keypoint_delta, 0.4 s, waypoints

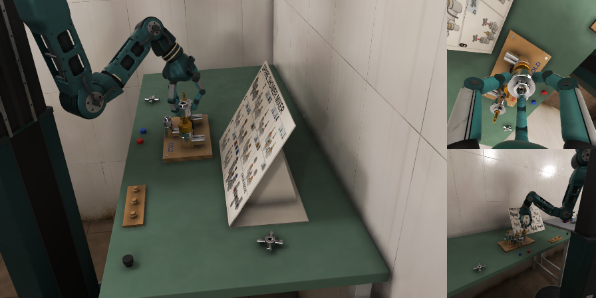R -145 544 1200, 0 100 1, -100 0 -9, 44, tips 0 -30 152, 27 15 152, -26 15 152. Base. Camera 1544, -2 50 87, 100 5 0

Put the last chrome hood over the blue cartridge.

R501538500484500497513499499t500514495i483491493m517491493 B500500500
